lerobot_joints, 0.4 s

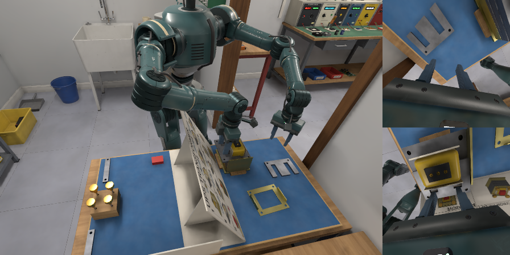R joints 94 44 -114 114 -95 73 17, 391 -187 110, -4 -5 -100, 80 -60 0, 47. L joints 85 7 -103 62 -88 75 -35, 541 17 104, 0 0 -100, -100 0 0, 50. Torso joints 492. Base. Camera 641 -699 693, -48 58 -66, 75 66 4
{"right_j1.pos": 94.0, "right_j2.pos": 44.2, "right_j3.pos": -114.2, "right_j4.pos": 113.8, "right_j5.pos": -95.1, "right_j6.pos": 73.0, "right_j7.pos": 17.0, "right_grip.pos": 42, "left_j1.pos": 85.0, "left_j2.pos": 6.7, "left_j3.pos": -103.2, "left_j4.pos": 61.5, "left_j5.pos": -87.6, "left_j6.pos": 75.4, "left_j7.pos": -34.8, "left_grip.pos": 45, "t1.pos": 492.5, "forward.pos": 0.0, "left.pos": 0.0, "turn_left.pos": 0.0}

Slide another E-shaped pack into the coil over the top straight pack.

{"right_j1.pos": 94.5, "right_j2.pos": 40.5, "right_j3.pos": -116.2, "right_j4.pos": 110.6, "right_j5.pos": -90.2, "right_j6.pos": 82.1, "right_j7.pos": 16.2, "right_grip.pos": 42, "left_j1.pos": 85.1, "left_j2.pos": 6.6, "left_j3.pos": -103.2, "left_j4.pos": 61.5, "left_j5.pos": -87.6, "left_j6.pos": 75.4, "left_j7.pos": -34.8, "left_grip.pos": 45, "t1.pos": 492.4, "forward.pos": 0.1, "left.pos": 0.1, "turn_left.pos": 0.0}
